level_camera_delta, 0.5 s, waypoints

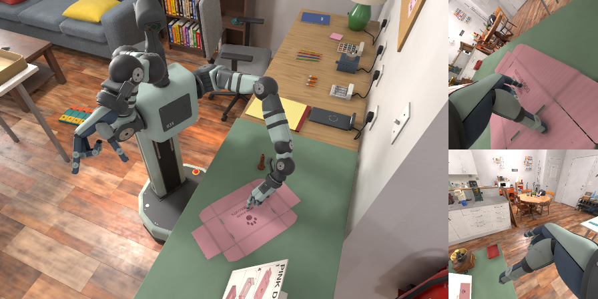R -257 477 372, 23 67 -70, -95 0 -31, 60, tips 13 -11 103, 13 88 104, 5 37 63, -9 34 56. L 130 1033 611, 0 100 -1, 85 0 53, 59, tips 13 10 103, 13 -88 104, 5 -37 62, -9 -34 56. Base. Camera 1043, 0 76 65, 100 0 0

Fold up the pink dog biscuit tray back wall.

R555599462527477521499t500500500i500501500m500500499r500500500 L498509503502500500484t504492503i501512503m501500500r500500500 B500500500
